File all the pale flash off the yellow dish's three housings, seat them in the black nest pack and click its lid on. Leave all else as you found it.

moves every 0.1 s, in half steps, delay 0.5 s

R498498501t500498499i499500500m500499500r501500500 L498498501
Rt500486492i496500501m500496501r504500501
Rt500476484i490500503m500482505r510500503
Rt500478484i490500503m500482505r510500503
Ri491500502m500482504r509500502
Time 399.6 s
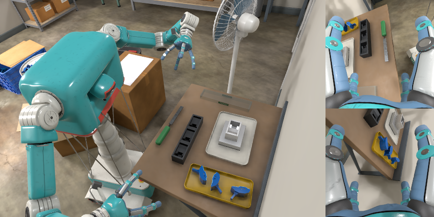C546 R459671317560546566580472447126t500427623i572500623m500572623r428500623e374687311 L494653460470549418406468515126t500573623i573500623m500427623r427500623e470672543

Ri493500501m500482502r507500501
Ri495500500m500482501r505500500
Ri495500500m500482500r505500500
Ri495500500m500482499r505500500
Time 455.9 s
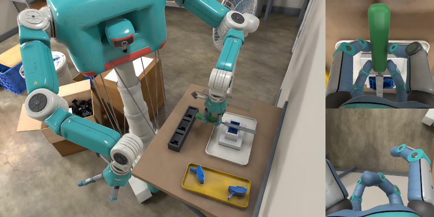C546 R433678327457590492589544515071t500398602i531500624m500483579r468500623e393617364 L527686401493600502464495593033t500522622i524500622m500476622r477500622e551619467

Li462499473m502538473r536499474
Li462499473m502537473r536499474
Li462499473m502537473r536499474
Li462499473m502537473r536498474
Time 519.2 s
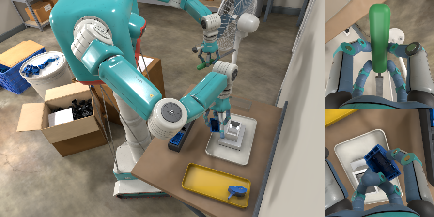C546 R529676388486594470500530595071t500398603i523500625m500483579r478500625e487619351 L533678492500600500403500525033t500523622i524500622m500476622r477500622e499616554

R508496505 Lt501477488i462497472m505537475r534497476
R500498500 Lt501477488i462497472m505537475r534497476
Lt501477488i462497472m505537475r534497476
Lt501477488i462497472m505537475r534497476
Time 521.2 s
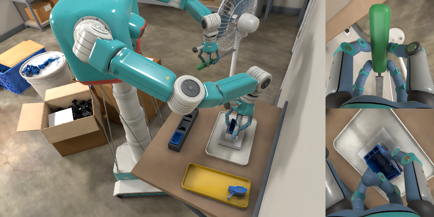C546 R547685390472594480533529590071t500398603i523500625m500483579r478500625e498619370 L533678492500600500403500525033t500523622i524500622m500476622r477500622e499616554

R497506510480500492500 Lt501477488i462497472m505537474r534497476
R499506509485500499500 Lt501477488i462497472m505537474r534497476
R498504507490500502500 Lt501477488i462497472m505537474r534497476
Lt501477488i462497472m505537474r534497476
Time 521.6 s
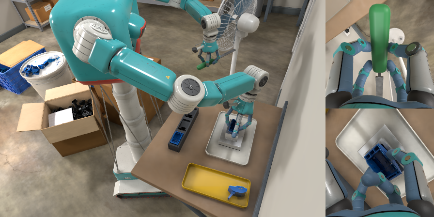C546 R547686390479594471535534587071t500398603i524500625m500483579r479500625e498619370 L533678492500600500403500525033t500523622i524500622m500476622r477500622e499616554

R496498501498500501500 Lt501477488i462497472m505537474r534497476
Lt501477488i462497472m505537474r534497476
Lt501477488i462497472m505537474r534497476
Lt501477488i462497472m505537474r534497476
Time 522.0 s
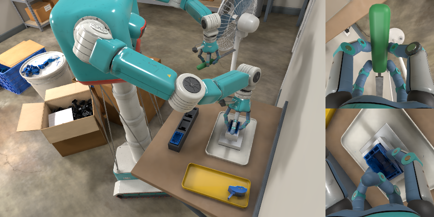C546 R547687392482590461535543583071t500398603i524500625m500483579r479500625e498620373 L533678492500600500403500525033t500523622i524500622m500476622r477500622e499616554

Lt501477488i462497472m505537474r534497476
Ri510500500r490500500 Lt501477488i462497472m505537474r534497476
Ri509500499r492500499 Lt501477488i462497472m505537474r534497476
Rr492500499 Lt501477488i462497472m505537474r534497476
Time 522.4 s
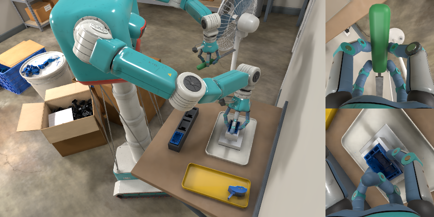C546 R547688392481590460535544583071t500398603i523500625m500483579r479500625e499620374 L533678492500600500403500525033t500523622i524500622m500476622r477500622e499616554

Ri506500499r492500499 Lt501477488i462497472m505537474r534497476
Ri502500499r496500500 Lt501477488i462497472m505537474r534497476
Ri500500499r498500500 Lt501477488i462497472m505537474r534497476
Rr500500499 Lt501477488i462497472m505537474r534497476
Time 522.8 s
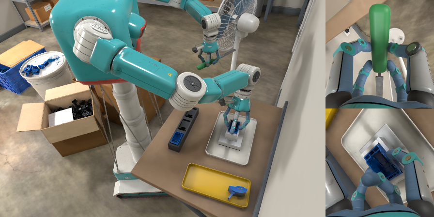C546 R547688392481590460535544583071t500398603i526500625m500483579r476500625e499620374 L533678492500600500403500525033t500523622i524500622m500476622r477500622e499616554

Lt501477488i462497472m505537474r534497476
Lt501477488i462497472m505537474r534497476
Lt501477488i462497472m505537474r534497476
Lt501477488i462497472m505537474r534497476
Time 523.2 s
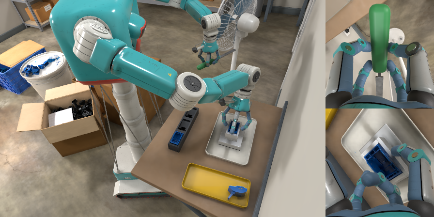C546 R547688392481590460535544583071t500398603i533500624m500483579r468500624e499620374 L533678492500600500403500525033t500523622i524500622m500476622r477500622e499616554

Lt501477488i462497472m505537474r534497476
Lt501477488i462497472m505537474r534497476
R498486501 Lt501477488i462497472m505537474r534497476
R499470504 Lt501477488i462497472m505537474r534497476
R502458506 Lt501477488i462497472m505537474r534497476
R499456504 Lt501477488i462497472m505537474r534497476
R499466503 Lt501477488i462497472m505537474r534497476
Lt501477488i462497472m505537474r534497476
Lt501477488i462497472m505537474r534497476
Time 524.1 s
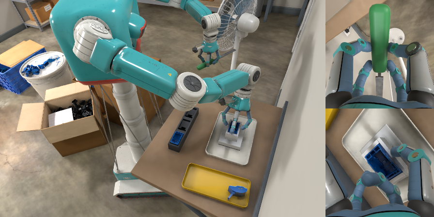C546 R547685392481590460535544583071t500398603i532500624m500483579r468500623e499619374 L533678492500600500403499525033t500523622i524500622m500476622r477500622e499616554

Lt501477488i462497472m505537474r534497476
Lt501477488i462497472m505537474r534497476
Lt501477488i462497472m505537474r534497476 B500500498
Lt501477488i462497472m505537474r534497476 B500500492
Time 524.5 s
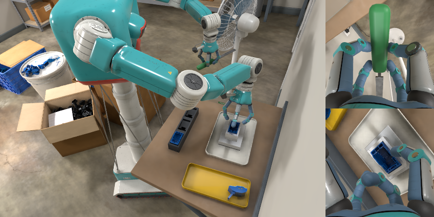C546 R548679393481590460535544583071t500398603i532500624m500483579r468500623e500617372 L533678492500600500403500525033t500523622i524500622m500476622r477500622e499616554

Lt501477488i462497472m505537474r534497476 B499500482
Lt501477488i462497472m505537474r534497476 B499500471
R494496496 Lt501477488i462497472m505537474r534497476 B498499461
Lt501477488i462497472m505537474r534497476 B498497454
L499498498t501477488i462497472m505537474r534497476 B498496446
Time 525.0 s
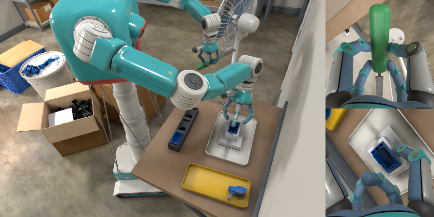C546 R548679393481590460535544583071t500398603i532500624m500483579r468500623e500617372 L533678492500600500403500525033t500523622i524500622m500476622r477500622e499616554

L501498497t501477488i462497472m505537474r534497476 B498494439
Lt501477488i462497472m505537474r534497476 B497492433
R497498499 Lt501477488i462497472m505537474r534497476 B496490428
Lt501477488i462497472m505537474r534497476 B496487425
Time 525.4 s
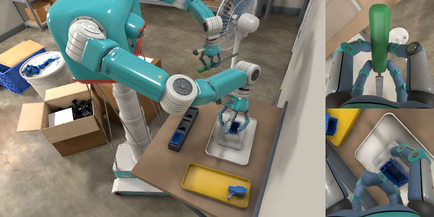C546 R538679381477590462544544578071t500398603i532500624m500483579r468500623e489617365 L535678481500600500406500535033t500523622i524500622m500476622r477500622e508616547

R499498498 L499498498t501477488i462497472m505537474r534497476 B495485421
Lt501477488i462497472m505537474r534497476 B495482421
Lt501477488i462497472m505537474r534497476 B494479420
L498496501t501477488i462497472m505537474r534497476 B494476421
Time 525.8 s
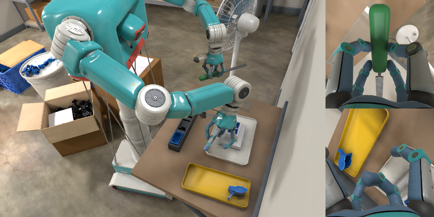C546 R519679362470590467558544569071t500398603i532500624m500483579r468500623e468617357 L535678461500600500415500552033t500523622i524500622m500476622r477500622e521616531

Lt501477488i462497472m505537474r534497476 B494473423
Lt501477488i462497472m505537474r534497476 B494470422
Lt501477488i462497472m505537474r534497476 B495467426
R501496502 Lt501477488i462497472m505537474r534497476 B497465424
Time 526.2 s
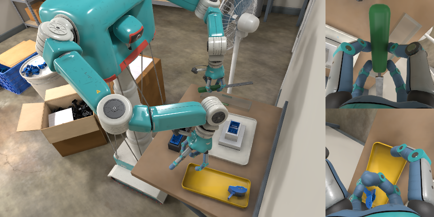C546 R496679346464590474571544555071t500398603i532500624m500483579r468500623e448617352 L532678439500600500428500569033t500523622i524500622m500476622r477500622e531616513

Lt501477488i462497472m505537474r534497476 B499462427
Lt501477488i462497472m505537474r534497476 B501459441
Lt501477488i462497472m505537474r534497476 B502458448
Lt501477488i462497472m505537474r534497476 B504456462
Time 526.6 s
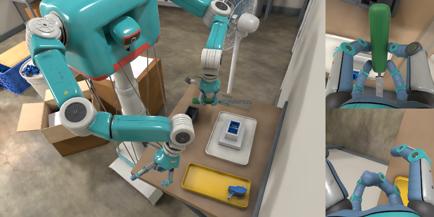C546 R466679335459590483582544537071t500398603i532500624m500483579r468500623e417617352 L523678417500600501445499584033t500523622i524500622m500476622r477500622e540616486

Lt501477488i462497472m505537474r534497476 B504454478
R502498499 Lt501477488i462497472m505537474r534497476 B504452492
Lt501477488i462497472m505537474r534497476 B504451498
Lt501477488i462497472m505537474r534497476
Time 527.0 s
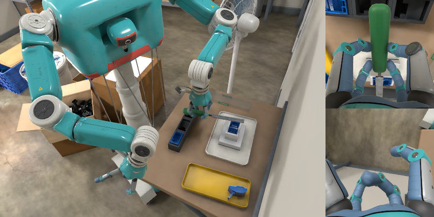C546 R442679331457590491587544522071t500398603i532500624m500483579r468500623e400617356 L512678402500600500461500592033t500523622i524500622m500476622r477500622e542616470

L497496503t501477488i462497472m505537474r534497476
R498498501 L499496503t501477488i462497472m505537474r534497476
Lt501477488i462497472m505537474r534497476
Lt501477488i462497472m505537474r534497476
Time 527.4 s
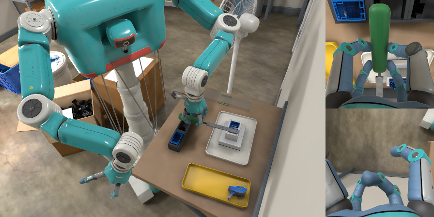C546 R433679330456590494588544515071t500398603i532500624m500483579r468500623e390617359 L509678395500600501468499595033t500523622i524500622m500476622r477500622e542616458

Lt501477488i462497472m505537474r534497476
Lt501477488i462497472m505537474r534497476
Lt501477488i462497472m505537474r534497476
Lt501477488i462497472m505537474r534497476
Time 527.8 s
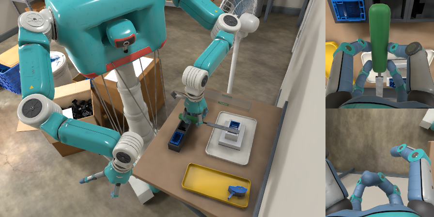C546 R434679330456590494588544516071t500398603i532500624m500483579r468500623e390617359 L509678395500600501468499595033t500523622i524500622m500476622r477500622e542616458

Lt501477488i462497472m505537474r534497476
L508500505t501477488i462497472m505537474r534497476 B500500500
L527506509501498502500t501477488i462497472m505537474r534497476
L546512515502498506500t501477488i462497472m505537474r534497476
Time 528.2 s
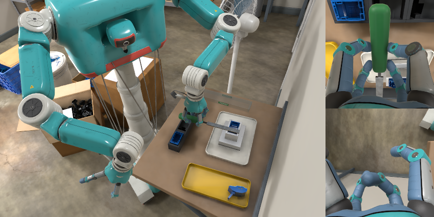C546 R434679330456590494588544516071t500398603i532500624m500483579r468500623e390617359 L509678396500600501468499595033t500523622i524500622m500476622r477500622e542616458

R508496505 L575520526503494508500t501477488i462497472m505537474r534497476
R511498502500498500500 L579522524503494508500t501477488i462497472m505537474r534497476
R503496501 L558518519502496506500t501477488i462497472m505537474r534497476
R492496501 L529506509t501477488i462497472m505537474r534497476
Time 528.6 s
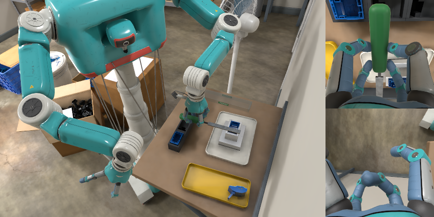C546 R432679330456590495588544514071t500398603i532500624m500483579r468500623e390617359 L509679395500600501469499595033t500523622i524500622m500476622r477500622e543616459

R489498500500502500500 L507500502t501477488i462497472m505537474r534497476
R494498500 L501498497t501477488i462497472m505537474r534497476
Lt501477488i462497472m505537474r534497476
Lt501477488i462497472m505537474r534497476
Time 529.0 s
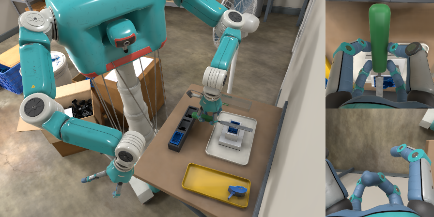C546 R435679330456590493588544517071t500398603i532500624m500483579r468500623e391617359 L526684401494600503464495593033t500523622i524500622m500476622r477500622e549617468

Lt501477488i462497472m505537474r534497476
Lt501477488i462497472m505537474r534497476
L496494501t501477488i462497472m505537474r534497476
Lt501477488i462497472m505537474r534497476
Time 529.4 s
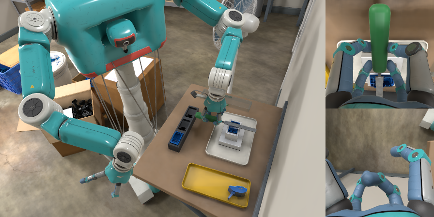C546 R434679329456590494588544516071t500398603i532500624m500483579r468500623e391617359 L527684401494600503464495593033t500523622i524500622m500476622r477500622e549617468

Lt501477488i462497472m505537474r534497476
Lt501477488i462497472m505537474r534497476
Lt501477488i462497472m505537474r534497476
L501498502t501477488i462497472m505537474r534497476
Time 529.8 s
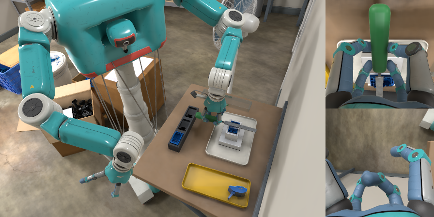C546 R434679330456590494588544516071t500398603i532500624m500483579r468500623e391617359 L527684401494600503464495593033t500523622i524500622m500476622r477500622e549617468

L504500501501500504500t501477488i462497472m505537474r534497476
L508500499502500506500t501477488i462497472m505537474r534497476
L508500497502500506500t501477488i462497472m505537474r534497476
L506502498501498504500t501477488i462497472m505537474r534497476
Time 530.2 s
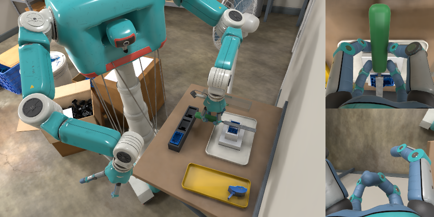C546 R434679330456590494588544516071t500398603i532500624m500483579r468500623e391617359 L526684401494600503464495593033t500523622i524500622m500476622r477500622e549617467

L502502499t501477488i462497472m505537474r534497476
L499502503t501477488i462497472m505537474r534497476
L499502503t501477488i462497472m505537474r534497476
Lt501477488i462497472m505537474r534497476
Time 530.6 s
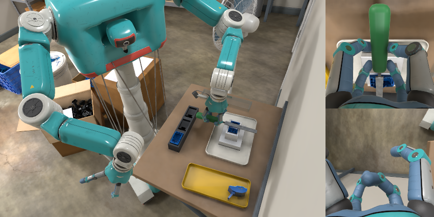C546 R434679330456590494588544516071t500398603i532500624m500483579r468500623e391617359 L528684401491599504464493593033t500523622i524500622m500476622r477500622e549617467

L499500503t501477488i462497472m505537474r534497476
L499502503t501477488i462497472m505537474r534497476
L499502503t501477488i462497472m505537474r534497476
L498502501t501477488i462497472m505537474r534497476
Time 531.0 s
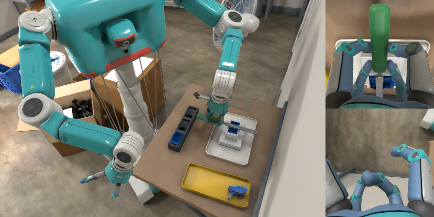C546 R434679330456590494588544516071t500398603i532500624m500483579r468500623e391617359 L528686400490599504464493593033t500523622i524500622m500476622r477500622e548617467

L498496501t501477488i462497472m505537475r534497477
Lt501477488i462497472m505537475r534497477
Lt501477488i462497472m505537475r534497477
Lt501477488i462497472m505537475r534497477
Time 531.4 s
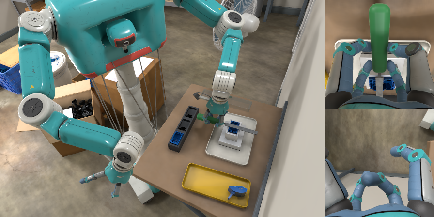C546 R434679330456590494588544516071t500398603i532500624m500483579r468500623e391617359 L528686400490599504464493593033t500523622i524500622m500476622r477500622e548618467

Lt501477488i462497472m505537475r534497477
Lt501477488i462497472m505537475r534497477
Lt501477488i462497472m505537475r534497477
L495496508502502506500t501477488i462497472m505537475r534497477
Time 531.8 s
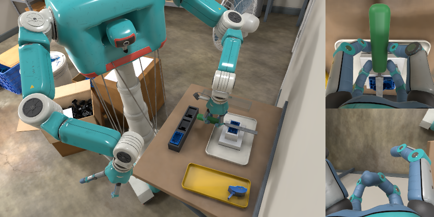C546 R434679330456590494588544516071t500398603i532500624m500483579r468500623e391617359 L528686400491599504463493593033t500523622i524500622m500476622r477500622e548618467

L488494515505502507500t501477488i462497472m505537475r534497477
L484496521505500507500t501477488i461497471m505537475r534497477
L484498521t501477488i461497471m505537475r534497477
L503500514t501477488i461497470m505537475r534497477
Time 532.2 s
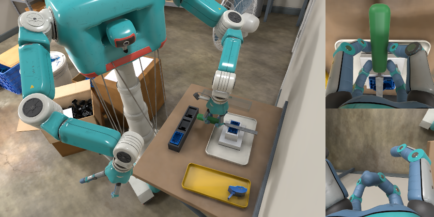C546 R434679330456590494588544516071t500398603i532500624m500483579r468500623e391617359 L528686400490599504464493593033t500523622i524500622m500476622r477500622e548618467

L527504505t501477488i462497471m505537475r534497477
L544508497500500500500t501477488i461497470m505537475r534497477
L545510496t501477488i461497470m505537475r534497477
L521508505t501477488i461497470m505537475r534497477
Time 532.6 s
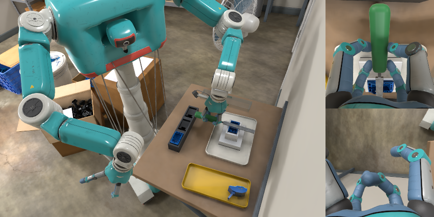C546 R434679330456590494588544516071t500398603i532500624m500483579r468500623e391617359 L526685403487599506464490593033t500523622i524500622m500476622r477500622e549618469

L488502519t501476488i462497471m505537475r534497477
L465496528501500504500t501476487i463497472m505537475r534497477
L464494528501500504500t501476487i463497472m505537474r534497476
L488496513t501476487i463497472m505537475r534497477
